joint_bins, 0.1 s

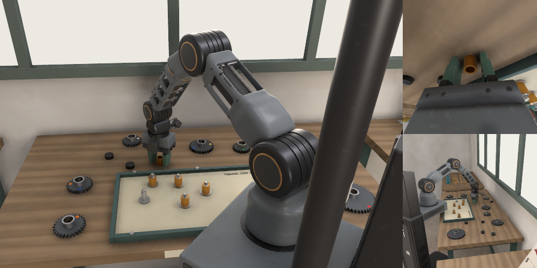R joints 18 55 87 0 37 58, 549 -158 19, 0 -1 -100, -97 -24 0, 40. Torso joints 579. Base. Camera -138 577 710, 50 -70 -51, -81 -59 2

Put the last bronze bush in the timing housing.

128 128 128 128 128 128 3 128 128 128 128
